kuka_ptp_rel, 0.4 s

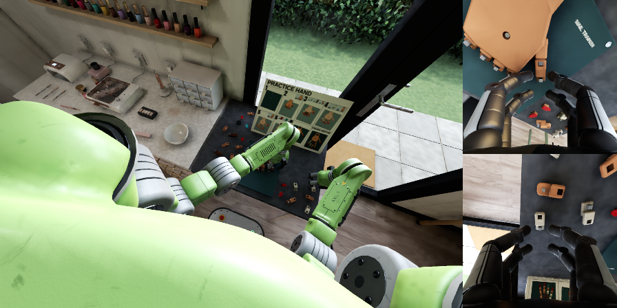R joints 16 -27 57 71 146 115 26, 446 -287 48, 14 3 -99, -18 98 0, 26, tips 19 -21 146, 18 21 146, -18 21 147, -18 -21 147. L joints -32 1 55 34 149 116 -55, 451 -68 41, -12 -7 -99, 66 -75 -2, 22, tips 18 19 147, 18 -19 146, -18 -18 147, -18 18 147. Torso joints 729. Base. Camera 91 22 795, 41 17 -90, 38 -93 0

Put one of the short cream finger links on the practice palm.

R: PTP_REL {A1 -0.14, A2 1.78, A3 -3.92, A4 -1.25, A5 2.43, A6 -4.83, A7 2.94}
R: GRIP(17.3)
R: SET_thumb({thumb_x 0.0, thumb_y 5.3, thumb_z 0.1})
R: SET_index({index_x 0.0, index_y -4.4, index_z -0.1})
R: SET_middle({middle_x 0.0, middle_y -5.3, middle_z -0.1})
R: SET_ring({ring_x 0.0, ring_y 5.3, ring_z -0.1})
L: GRIP(21.8)
